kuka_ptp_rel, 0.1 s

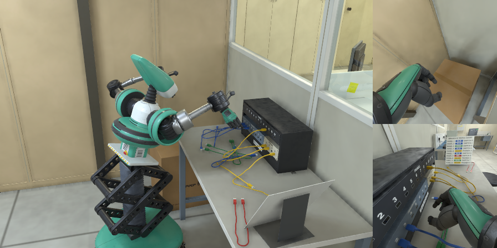R joints 138 23 -125 93 -99 106 7, 616 -218 895, 55 -29 -78, -43 -90 3, 14, tips 15 26 124, 15 67 126, 6 44 74, -10 40 66, -21 39 59. L joints 107 88 -64 129 -109 92 -99, 493 348 958, 13 -17 -98, -76 -65 1, 14, tips 15 -27 124, 15 -68 126, 6 -43 74, -10 -40 66, -21 -39 59. Torso joints 118. Base. Camera -767 -1608 1776, 52 75 -41, 82 -57 0

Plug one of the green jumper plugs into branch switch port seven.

R: PTP_REL {A1 -0.10, A2 -0.27, A3 0.04, A4 -0.26, A5 0.05, A6 0.07, A7 -0.04}
R: GRIP(13.7)
L: PTP_REL {A1 -0.10, A2 0.17, A3 -0.09, A4 -0.15, A5 0.01, A6 -0.29, A7 -0.18}
L: GRIP(13.9)
SET_base({forward -14.7, left -14.4, turn_left 0.86})
